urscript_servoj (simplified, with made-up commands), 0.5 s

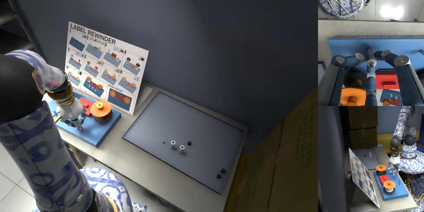R joints -24 12 3 126 -1 42 -13, 372 155 72, 0 0 -100, 76 65 0, 11, tips 0 -13 145, 13 7 146, -11 7 145. Torso joints 506. Camera -12 -192 756, 61 5 -79, 12 -99 4
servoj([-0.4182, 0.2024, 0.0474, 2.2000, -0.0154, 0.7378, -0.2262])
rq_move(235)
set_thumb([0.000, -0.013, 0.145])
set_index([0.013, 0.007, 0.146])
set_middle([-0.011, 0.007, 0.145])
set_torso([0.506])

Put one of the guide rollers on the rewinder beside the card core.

servoj([-0.4723, 0.2081, -0.0103, 2.2048, 0.0015, 0.7250, -0.2417])
rq_move(255)
set_thumb([0.001, -0.004, 0.141])
set_index([-0.001, -0.001, 0.138])
set_middle([0.000, 0.003, 0.140])
